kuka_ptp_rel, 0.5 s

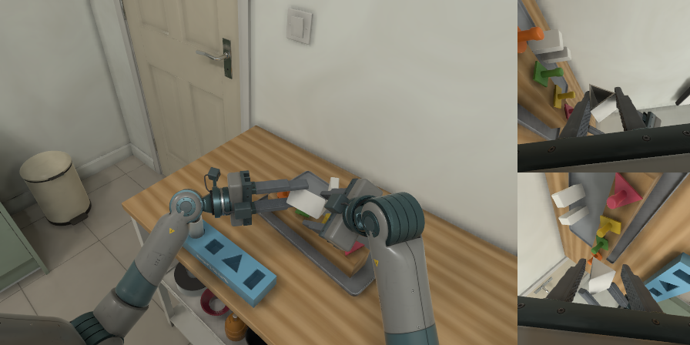R joints 37 29 -13 119 -124 93 135, 658 -185 172, 54 50 -67, -83 23 -50, 67. L joints 23 -9 -16 103 -127 53 49, 680 -137 187, 54 -84 0, 0 0 100, 42. Torso joints 651. Camera 131 -259 719, 70 29 -65, 39 -92 1

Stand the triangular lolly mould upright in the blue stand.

R: PTP_REL {A1 -0.26, A2 3.82, A3 1.55, A4 0.13, A5 3.01, A6 -0.01, A7 -5.07}
L: PTP_REL {A1 0.27, A2 2.20, A3 -0.56, A4 1.34, A5 0.81, A6 1.32, A7 -1.56}
L: GRIP(32.6)
